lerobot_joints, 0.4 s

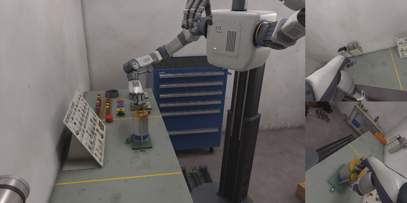R joints 3 55 -14 103 85 -67 -58, 431 -315 1009, 0 0 -100, 34 94 0, 33, tips 15 23 125, 24 70 125, 7 70 125, -10 40 66, -21 39 60. L joints 117 45 -76 101 85 -98 55, 530 191 1496, 0 0 -100, -100 0 0, 96, tips 15 12 123, 21 -106 124, 4 -106 125, -13 -107 122, -28 -104 102. Torso joints 915. Base. Camera 1175 795 1589, -56 -74 -39, -80 61 -1
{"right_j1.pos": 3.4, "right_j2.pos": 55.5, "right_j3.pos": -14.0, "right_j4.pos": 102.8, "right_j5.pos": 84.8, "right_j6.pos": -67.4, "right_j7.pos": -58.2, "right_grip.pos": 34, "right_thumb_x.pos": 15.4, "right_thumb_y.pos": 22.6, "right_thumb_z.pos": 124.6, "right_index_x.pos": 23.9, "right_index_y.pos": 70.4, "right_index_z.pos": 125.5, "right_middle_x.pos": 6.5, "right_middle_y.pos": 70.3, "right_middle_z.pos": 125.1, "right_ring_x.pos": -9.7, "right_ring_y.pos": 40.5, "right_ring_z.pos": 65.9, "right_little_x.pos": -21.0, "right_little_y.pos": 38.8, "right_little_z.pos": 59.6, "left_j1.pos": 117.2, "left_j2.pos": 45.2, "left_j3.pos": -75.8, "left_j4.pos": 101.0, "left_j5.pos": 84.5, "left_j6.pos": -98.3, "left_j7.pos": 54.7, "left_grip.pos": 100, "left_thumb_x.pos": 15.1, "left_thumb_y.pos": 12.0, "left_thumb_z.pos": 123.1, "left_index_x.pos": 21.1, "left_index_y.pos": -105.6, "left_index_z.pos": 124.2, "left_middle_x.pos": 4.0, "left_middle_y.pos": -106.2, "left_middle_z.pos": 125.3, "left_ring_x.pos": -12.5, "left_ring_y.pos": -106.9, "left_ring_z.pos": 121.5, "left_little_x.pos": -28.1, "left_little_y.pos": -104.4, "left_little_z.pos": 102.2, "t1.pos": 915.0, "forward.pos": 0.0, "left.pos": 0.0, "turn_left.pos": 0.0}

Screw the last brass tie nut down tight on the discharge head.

{"right_j1.pos": 22.1, "right_j2.pos": 50.4, "right_j3.pos": -27.1, "right_j4.pos": 89.2, "right_j5.pos": 91.0, "right_j6.pos": -92.7, "right_j7.pos": -93.4, "right_grip.pos": 7, "right_thumb_x.pos": 14.8, "right_thumb_y.pos": 31.8, "right_thumb_z.pos": 124.6, "right_index_x.pos": 23.9, "right_index_y.pos": 61.6, "right_index_z.pos": 125.5, "right_middle_x.pos": 6.0, "right_middle_y.pos": 61.2, "right_middle_z.pos": 125.7, "right_ring_x.pos": -9.8, "right_ring_y.pos": 40.6, "right_ring_z.pos": 65.1, "right_little_x.pos": -20.8, "right_little_y.pos": 38.7, "right_little_z.pos": 59.6, "left_j1.pos": 117.2, "left_j2.pos": 45.3, "left_j3.pos": -75.8, "left_j4.pos": 101.2, "left_j5.pos": 84.6, "left_j6.pos": -98.4, "left_j7.pos": 54.7, "left_grip.pos": 100, "left_thumb_x.pos": 15.1, "left_thumb_y.pos": 12.0, "left_thumb_z.pos": 123.1, "left_index_x.pos": 21.1, "left_index_y.pos": -105.6, "left_index_z.pos": 124.2, "left_middle_x.pos": 4.0, "left_middle_y.pos": -106.2, "left_middle_z.pos": 125.3, "left_ring_x.pos": -12.5, "left_ring_y.pos": -106.9, "left_ring_z.pos": 121.5, "left_little_x.pos": -28.1, "left_little_y.pos": -104.4, "left_little_z.pos": 102.2, "t1.pos": 915.1, "forward.pos": 0.0, "left.pos": 0.0, "turn_left.pos": 0.0}
